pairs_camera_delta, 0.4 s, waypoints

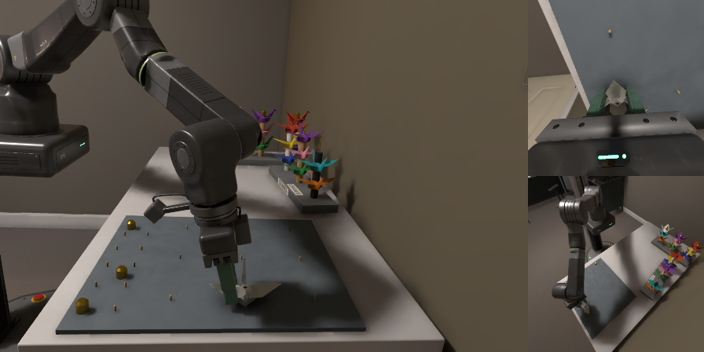R -53 174 586, 14 94 33, -10 -32 94, 37. Base. Camera 381, 7 -95 -31

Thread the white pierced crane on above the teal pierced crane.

position x=+1 y=-12 z=-2 grip=-2 | base forward=+0 left=+0 turn_left=+0.0
